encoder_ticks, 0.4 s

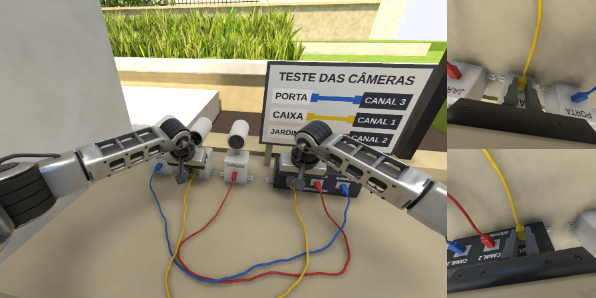R joints 70 27 -66 75 -127 84 -131, 607 -173 54, 36 -4 -93, 12 99 0, 15. L joints 77 26 -79 69 -119 68 -141, 642 145 54, 46 -6 -88, 12 99 0, 15. Torso joints 385. Base. Camera 129 7 443, 86 6 -50, 8 -100 0
2843,2359,1295,2900,601,3008,552,15,2925,2344,1144,2836,689,2821,440,15,385,0,0,2048

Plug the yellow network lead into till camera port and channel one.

2855,2336,1294,2839,602,2988,522,0,2929,2312,1147,2768,698,2803,404,0,384,0,0,2048
